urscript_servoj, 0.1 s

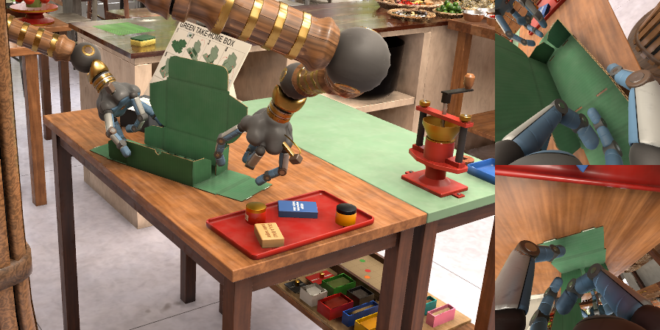R joints 50 72 -113 101 90 -53 -80, 592 -99 48, -9 46 -88, -59 69 42, 83, tips 0 -45 179, -26 0 113, 0 58 178, -59 0 179. L joints 79 69 -121 107 105 -39 20, 549 217 50, 15 -72 -68, -98 -18 -2, 147, tips 0 87 183, -26 0 114, 2 -80 182, -42 1 177. Torso joints 415. Base. Camera -630 -1225 724, 69 63 -37, 68 -73 4
servoj([0.8776, 1.2627, -1.9731, 1.7703, 1.5769, -0.9273, -1.4017]) # right
rq_move(147) # right
set_thumb([0.000, -0.045, 0.179]) # right
set_index([-0.026, 0.000, 0.113]) # right
set_middle([0.000, 0.058, 0.178]) # right
set_ring([-0.059, 0.000, 0.179]) # right
servoj([1.3788, 1.2013, -2.1160, 1.8704, 1.8383, -0.6762, 0.3532]) # left
rq_move(64) # left
set_thumb([0.000, 0.087, 0.183]) # left
set_index([-0.026, 0.000, 0.114]) # left
set_middle([0.002, -0.080, 0.182]) # left
set_ring([-0.042, 0.001, 0.177]) # left
set_torso([0.415])
set_base([0.000, 0.000, 0.0000])

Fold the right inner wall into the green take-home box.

servoj([0.9323, 1.2449, -1.9572, 1.7529, 1.6537, -0.9203, -1.3268]) # right
rq_move(145) # right
set_index([-0.026, 0.000, 0.114]) # right
set_middle([0.000, 0.059, 0.178]) # right
servoj([1.3909, 1.1734, -2.1116, 1.8492, 1.8625, -0.6911, 0.3042]) # left
rq_move(83) # left
set_thumb([0.000, 0.084, 0.183]) # left
set_middle([0.000, -0.073, 0.183]) # left
set_ring([-0.055, -0.002, 0.180]) # left
set_base([0.000, 0.000, -0.0002])
